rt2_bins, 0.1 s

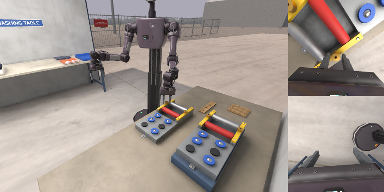R 489 -393 166, 0 0 -100, -93 38 0, 110. L 566 306 80, 0 0 -100, 36 -93 0, 36. Base. Camera 1457 474 619, -81 -33 -48, -37 93 0

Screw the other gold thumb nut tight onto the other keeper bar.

0 128 128 128 128 128 128 0 128 127 128 129 127 170 171 128 128 128
